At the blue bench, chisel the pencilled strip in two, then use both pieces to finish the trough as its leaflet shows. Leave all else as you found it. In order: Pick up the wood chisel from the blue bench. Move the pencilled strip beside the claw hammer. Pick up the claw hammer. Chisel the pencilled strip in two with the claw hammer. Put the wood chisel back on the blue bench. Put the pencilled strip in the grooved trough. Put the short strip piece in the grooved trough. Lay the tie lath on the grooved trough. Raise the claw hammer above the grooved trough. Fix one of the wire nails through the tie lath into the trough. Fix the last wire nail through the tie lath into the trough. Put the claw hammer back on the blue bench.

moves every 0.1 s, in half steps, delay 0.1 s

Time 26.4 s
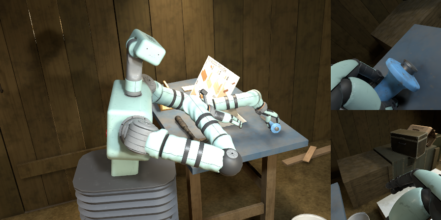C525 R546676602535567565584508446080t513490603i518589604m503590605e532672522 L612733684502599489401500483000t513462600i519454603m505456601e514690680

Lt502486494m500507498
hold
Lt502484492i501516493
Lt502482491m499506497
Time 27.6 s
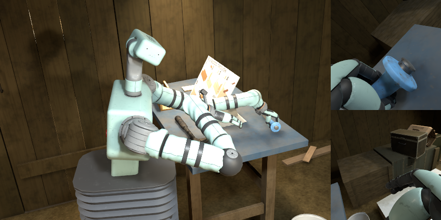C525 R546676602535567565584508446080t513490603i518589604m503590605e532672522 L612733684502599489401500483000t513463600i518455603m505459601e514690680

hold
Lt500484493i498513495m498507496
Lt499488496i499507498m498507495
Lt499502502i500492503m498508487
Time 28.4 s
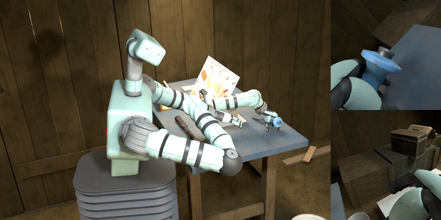C525 R546676602535567565584508446080t513490603i518589604m503590605e532672522 L612732684502599489401500483036t512493607i516423607m505466572e514690681

Lt501511497i497489496m501498493
hold
Lt500503499i497492497m500498495
Li498493497m500497495
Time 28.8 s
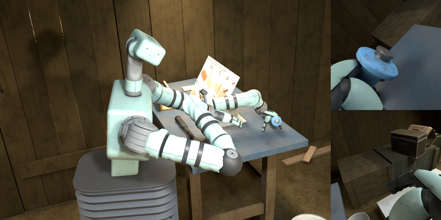C525 R546676602535567565584508446080t513490603i518589604m503590605e532672522 L612732684502599489401500483058t513509603i513414605m506465565e514690681

L496492499i499496498m500497495
L496476499i501500500m500497495
L497464497m500498496
L497472497m500498495
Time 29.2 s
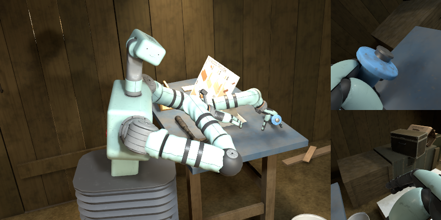C525 R546676602535567565584508446080t513490603i518589604m503590605e532672522 L612730684502599489401500483060t513511603i512412604m505465564e514690681

Lm500497495
hold
hold
hold
Lm500496495
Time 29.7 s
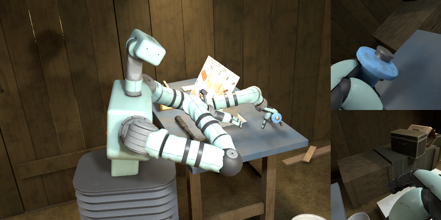C525 R546676602535567565584508446080t513490603i518589604m503590605e532672522 L612728684502599489401500483060t513511603i513412604m505465563e514690681

Li505499500m499501490
Li505508503
Li505519504
Li503519503
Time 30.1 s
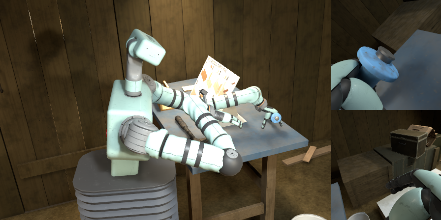C525 R546676602535567565584508446080t513490603i518589604m503590605e532672522 L612728684502599489401500483055t513511603i517418606m504468559e514690681

Li502519501
Li501519499
Li500519497
Li499519496
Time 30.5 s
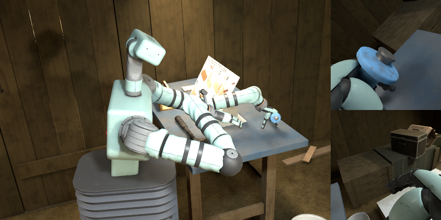C525 R546676602535567565584508446080t513490603i518589604m503590605e532672522 L612728684502599489401500483041t513511603i520445608m504470557e514690681

Li498516495
Li498509497
Li499504498
hold
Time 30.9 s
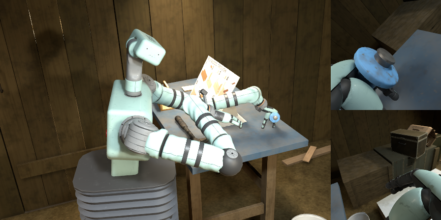C525 R546676602535567565584508446080t513490603i518589604m503590605e532672522 L612728684502599489401500483033t513511603i519460605m504470556e514690681

hold
Lt502486501i499499499m502496497
Lt503478503i499501499
Lt503467502i498503498m503496498
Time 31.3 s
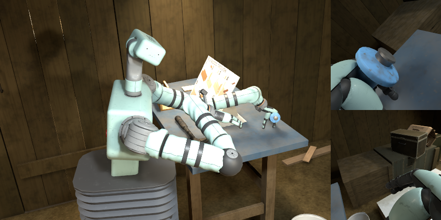C525 R546676602535567565584508446080t513490603i518589604m503590605e532672522 L612728684502599489401500483027t514504605i518459604m504470557e514690681

Lt503467497i498506496
Lt504465491i499507496m501496497
Lt505466485i500506496m499496497
Lt504470481m498497496
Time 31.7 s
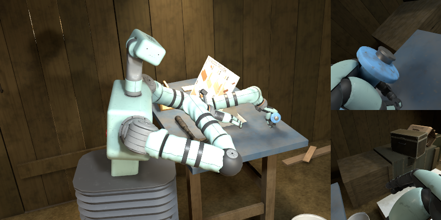C525 R546676602535567565584508446080t513490603i518589604m503590605e532672522 L612728684502599489401500483000t518468603i517461602m506470558e514690681

Lt504471479m497497496
Lt503474481i499510495m497497495
Lm498497495
Lt502479485i499513494m500497495
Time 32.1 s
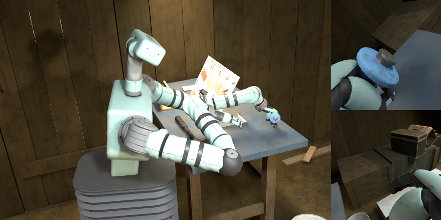C525 R546676602535567565584508446080t513490603i518589604m503590605e532672522 L612728684502599489401500483000t520456597i517452605m502470557e514690681

Lt503480486m503497495
L496486499t503481486m504497495
L489450497t503480485m504496496
L479410495t503480484m504496497
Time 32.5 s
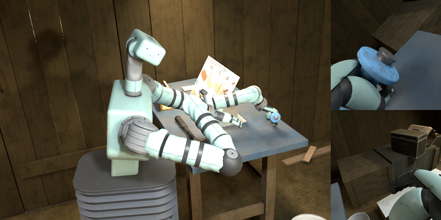C525 R546676602535567565584508446080t513490603i518589604m503590605e532672522 L612726683502599489401500483000t521451596i518448606m505471556e514690681

L475392494t503479483m502495498
L475396494m500496498
L485434496t502481483i499517494m498496498
L494474497i499515495m496496497
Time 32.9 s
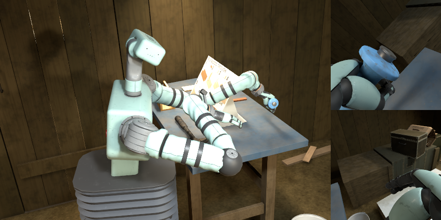C525 R546676602535567565584508446080t513490603i518589604m503590605e532672522 L607706683503599490401501483000t521449595i518446606m507470558e514689684

Li499513495m496497496
Lm496497495
Lt500499500i499509498m499498494
L496494499t496528510i499517494m501498494
